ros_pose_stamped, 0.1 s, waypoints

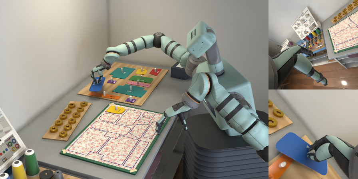R 655 -448 80, 0 -1 -100, 91 -40 0, 5, tips 13 31 104, 20 47 106, 5 49 105. L 418 373 256, 0 0 -100, -100 0 0, 81, tips 13 10 103, 18 -89 104, 3 -90 105. Base. Camera 683 1300 885, -13 -89 -44, -99 14 0
right_pose: {position: {x: 0.6554, y: -0.4484, z: 0.0802}, orientation: {x: 0.838, y: 0.545, z: -0.003, w: 0.002}}
right_gripper: {position: 0.0051}
right_thumb: {thumb_x: 0.0128, thumb_y: 0.0305, thumb_z: 0.1044}
right_index: {index_x: 0.0200, index_y: 0.0472, index_z: 0.1057}
right_middle: {middle_x: 0.0050, middle_y: 0.0492, middle_z: 0.1052}
left_pose: {position: {x: 0.4178, y: 0.3730, z: 0.2562}, orientation: {x: 0.708, y: -0.706, z: -0.001, w: 0.001}}
left_gripper: {position: 0.0806}
left_thumb: {thumb_x: 0.0127, thumb_y: 0.0104, thumb_z: 0.1033}
left_index: {index_x: 0.0178, index_y: -0.0891, index_z: 0.1043}
left_middle: {middle_x: 0.0034, middle_y: -0.0895, middle_z: 0.1052}
base: {forward: 0.0000, left: 0.0000, turn_left: 0.000}

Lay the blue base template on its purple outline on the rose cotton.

right_pose: {position: {x: 0.6447, y: -0.3520, z: 0.0793}, orientation: {x: 0.752, y: 0.659, z: 0.000, w: -0.001}}
right_gripper: {position: 0.0000}
right_thumb: {thumb_x: 0.0130, thumb_y: 0.0344, thumb_z: 0.1032}
right_index: {index_x: 0.0198, index_y: 0.0443, index_z: 0.1042}
right_middle: {middle_x: 0.0049, middle_y: 0.0471, middle_z: 0.1039}
left_pose: {position: {x: 0.4179, y: 0.3730, z: 0.2562}, orientation: {x: 0.708, y: -0.706, z: 0.000, w: 0.001}}
base: {forward: 0.0001, left: 0.0001, turn_left: 0.001}
